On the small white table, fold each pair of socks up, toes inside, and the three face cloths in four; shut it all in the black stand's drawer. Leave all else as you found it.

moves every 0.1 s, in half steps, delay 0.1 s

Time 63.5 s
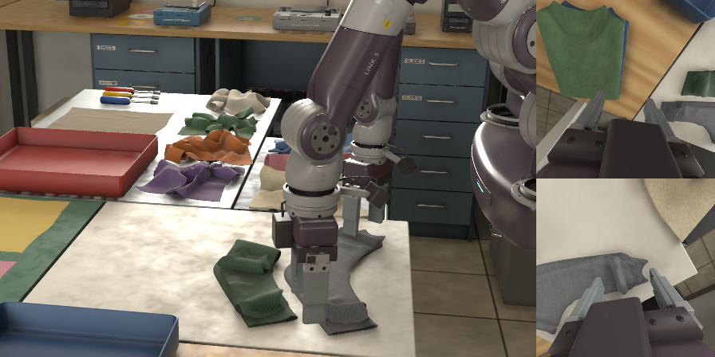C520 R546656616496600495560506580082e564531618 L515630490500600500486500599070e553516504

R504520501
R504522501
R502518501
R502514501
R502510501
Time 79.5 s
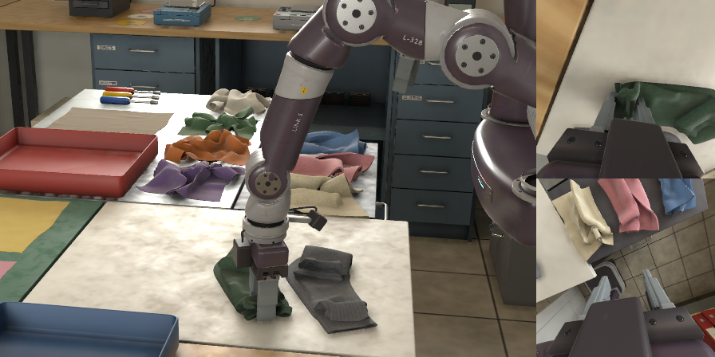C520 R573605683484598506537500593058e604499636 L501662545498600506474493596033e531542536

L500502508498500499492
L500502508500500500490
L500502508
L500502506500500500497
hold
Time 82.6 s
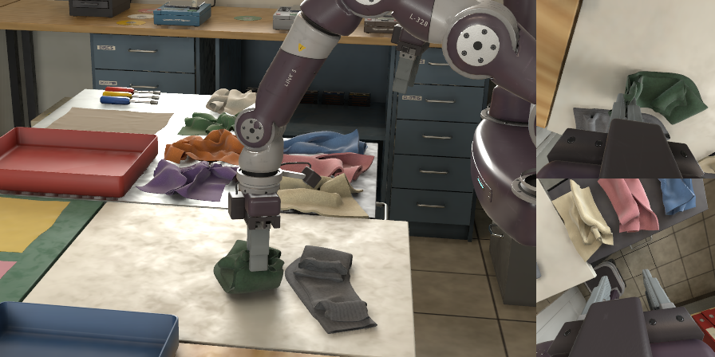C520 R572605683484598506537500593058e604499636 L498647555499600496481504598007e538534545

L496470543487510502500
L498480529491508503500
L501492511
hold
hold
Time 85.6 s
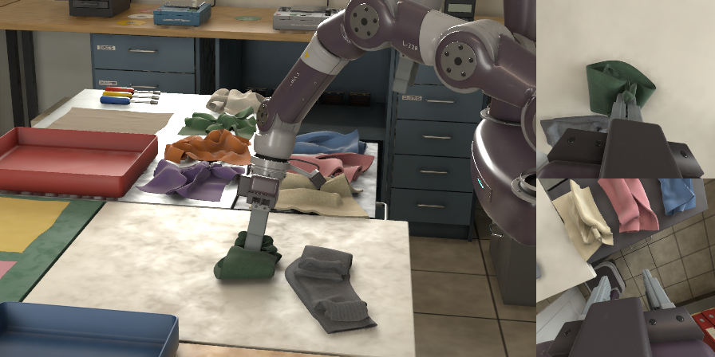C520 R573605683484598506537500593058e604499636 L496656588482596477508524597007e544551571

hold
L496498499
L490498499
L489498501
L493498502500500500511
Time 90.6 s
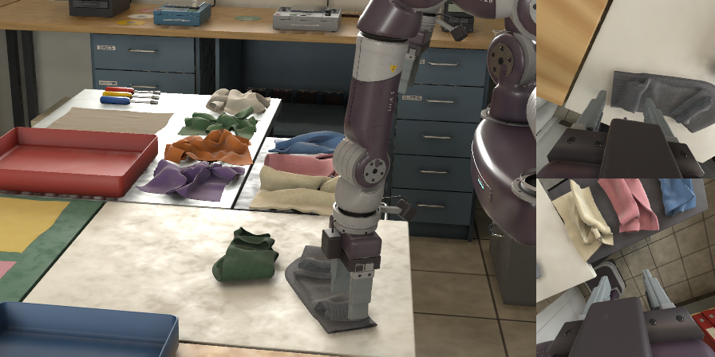C520 R573605683484598506537500593058e604499636 L534654537498600506474494596067e551529531

L504522501
L504518501
L504516501
L502514501
L500514500
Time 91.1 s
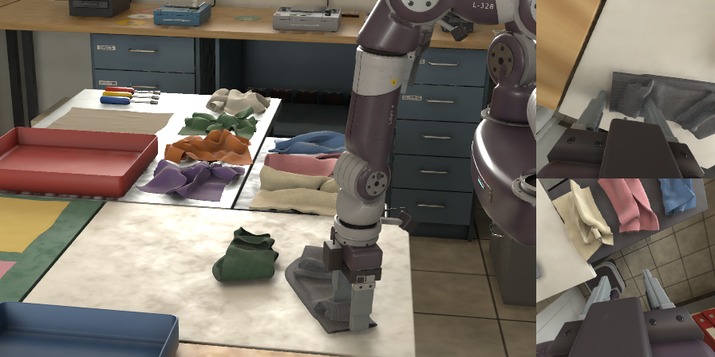C520 R573605683484598506537500593058e604499636 L535660538498600506474494596067e551534532

L500512500
L502508499
L502506499
hold
L502508501
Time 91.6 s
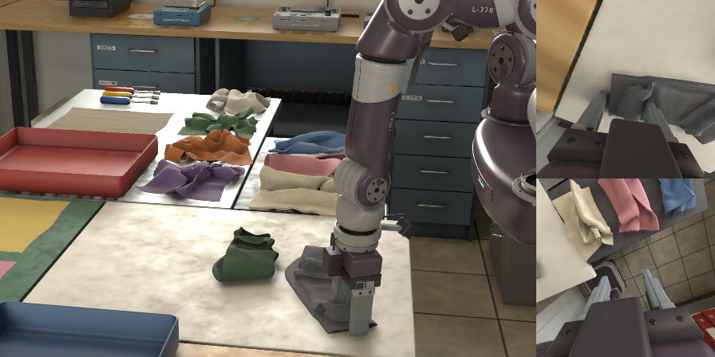C520 R573605683484598506537500593058e604499636 L534662538498600506474494596067e550536532

L501508502
L500508506502500501493
L499508510
L494508513502500501492
L494508515
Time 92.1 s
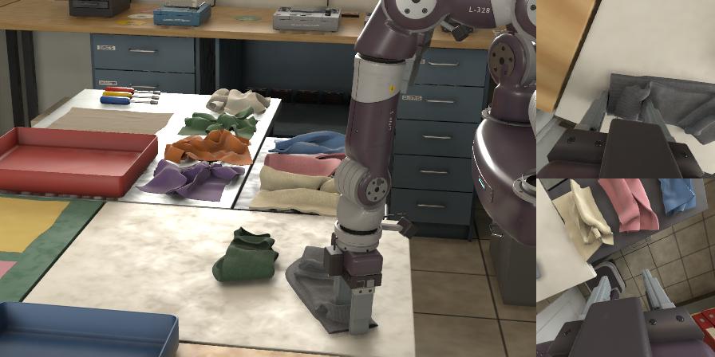C520 R573605683484598506537500593058e604499636 L535662538498600505475495597061e549536533

L494508515502498499492
L494508513
L497506510502500501491
L498506508
L498506506500500500493
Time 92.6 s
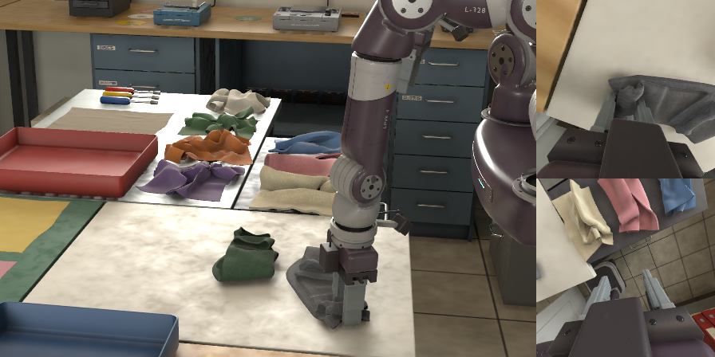C520 R573605683484598506537500593058e604499636 L533662542498600506474494596035e549537535

L498506508
L500506508498500499492
L500506508
L500506508500500500493
L500506508
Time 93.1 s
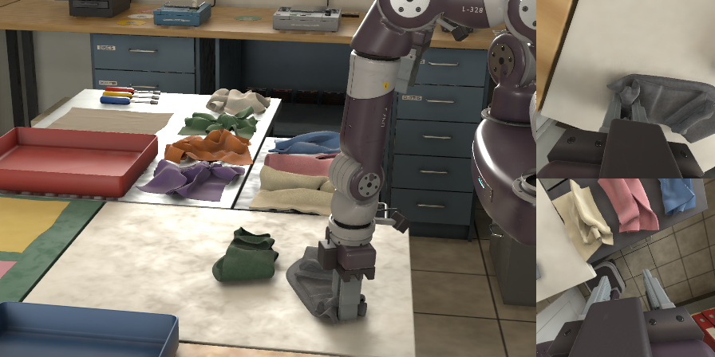C520 R573605683484598506537500593058e604499636 L533662544498600506474494596019e549537536

L500506506500500500493
L501506504499500498493
hold
L500508500500500500500
hold
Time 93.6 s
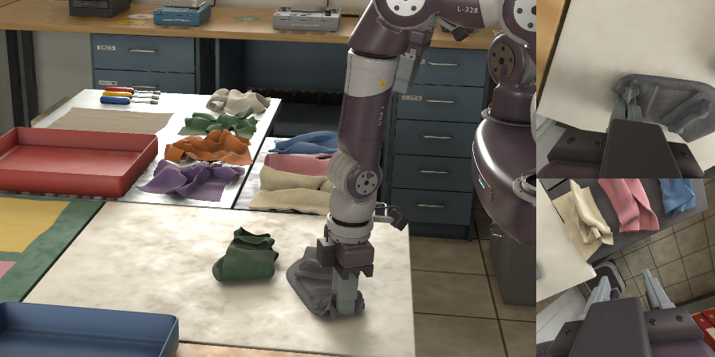C520 R573605683484598506537500593058e604499636 L532662545498600506474494596007e548536538

hold
hold
hold
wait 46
L500492500499500498500
L497478503497500497500
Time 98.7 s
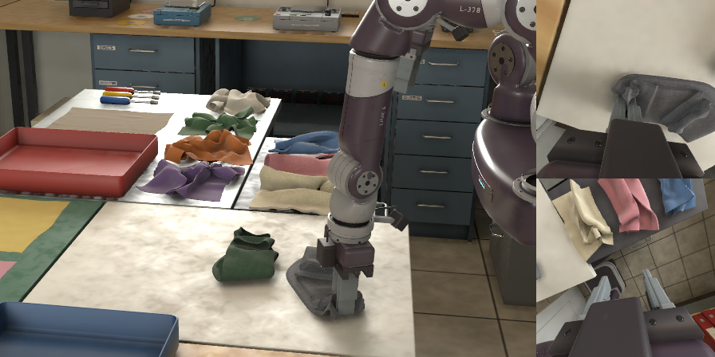C520 R573605683484598506537500593058e604499636 L532662545498600506475493596007e549537538

L496468507494502498500
L497466510494504498500
L499470510494504498500
L500478508
L500482506496502499500
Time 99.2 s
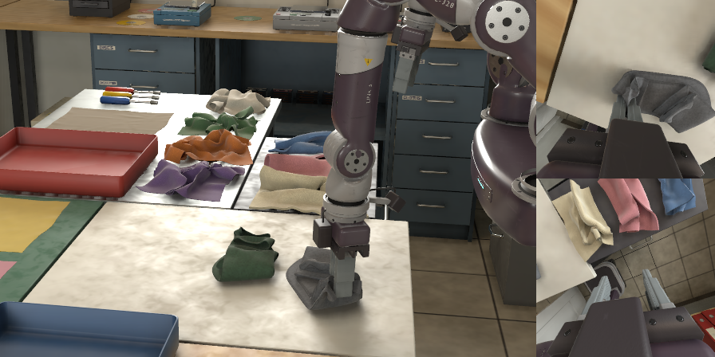C520 R573605683484598506537500593058e604499636 L531654548500600502477498597007e543528542

L499476512494504500500
L498468520489506501500
L496464528487508502500
L494462536487508502500
L494468540489510503500
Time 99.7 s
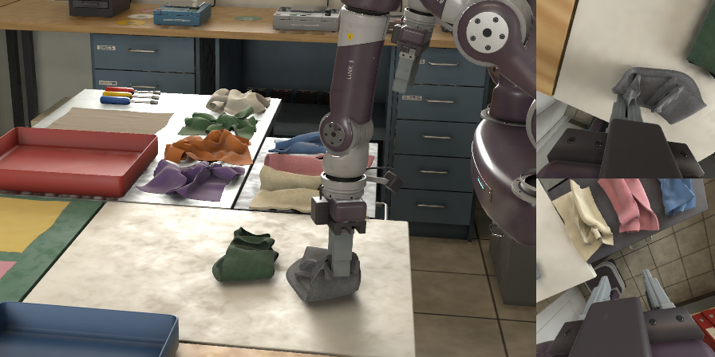C520 R572605683484598506537500593058e604499636 L530648552499600496481504598007e547523548

L496478541489510501500
L494488540489510501500
L494496540489510501500
L494500540490510499500
L494502540490510499500
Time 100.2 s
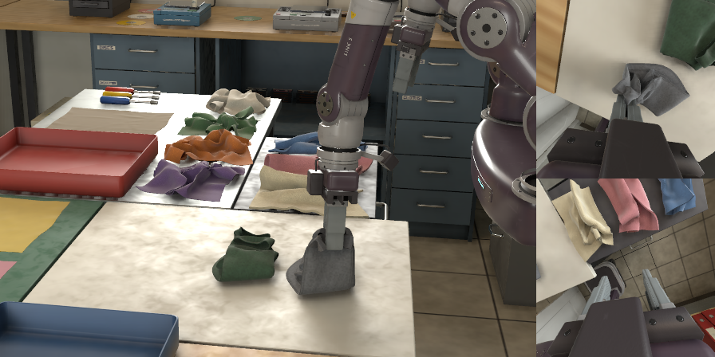C520 R573605683484598506537500593058e604499636 L528643563497599485490514598007e553522557

L495504538491508502500
L496504536493508502500
L497506532493510502500
L497508530493510502500
L498514529493508502500
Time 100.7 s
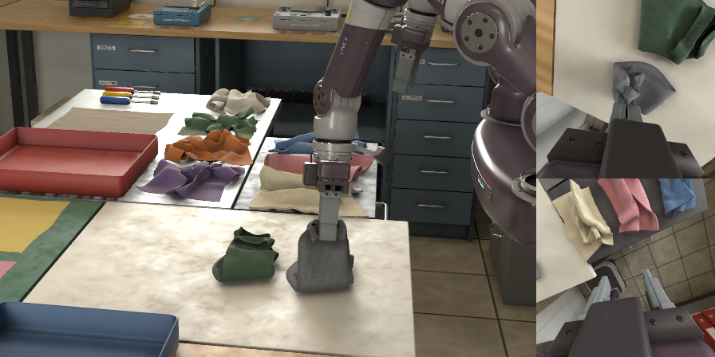C520 R573605683484598506537500593058e604499636 L527644574495597477497523597007e555526565

L498516529493508502500
L499518525495508503500
L500520521496508501500
L500520515496506501500
L501518511497506503500
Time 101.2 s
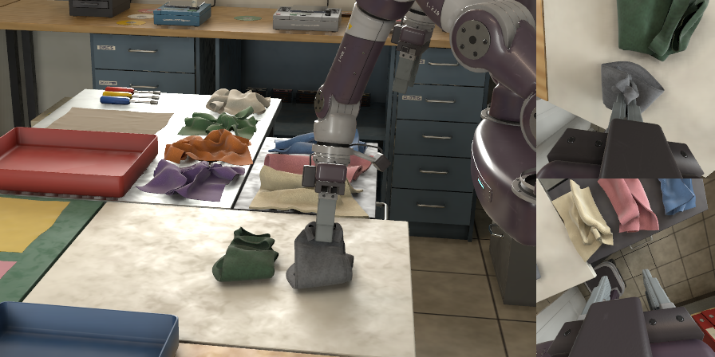C520 R573605683484598506537500593058e604499636 L526649581492596472504529596007e555533572

L502518507497506503500
L502518507
L503518505498504501500
L501518502497504503500
L500512500
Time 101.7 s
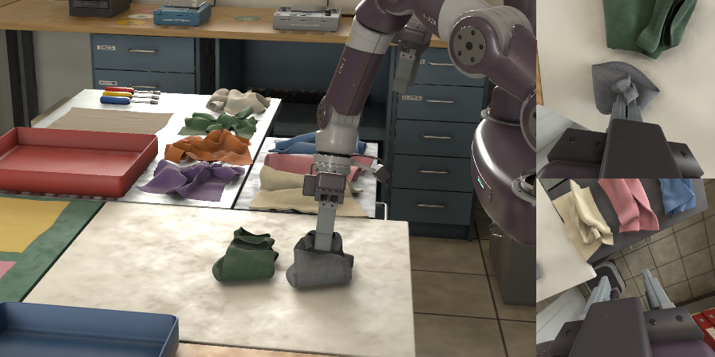C520 R573605683484598506537500593058e604499636 L526654584489595469508532595007e555539576

L501504498500502500500
hold
hold
hold
hold
hold
